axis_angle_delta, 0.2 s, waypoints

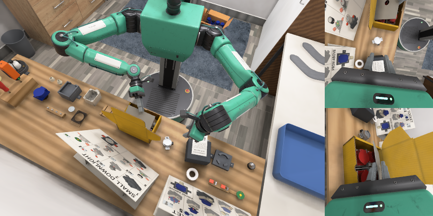R 568 -29 131, 80 44 -41, 49 -8 87, 14. L 671 221 255, -5 -32 -95, -99 17 -1, 30. Base. Camera 965 154 964, -47 -8 -88, -26 97 5

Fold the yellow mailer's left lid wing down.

right position: -0.3 0.0 -0.7; rotation: 0.90 -0.44 -0.01 0.2
left position: 0.0 0.0 0.0
base: 0.0 0.0 0.0
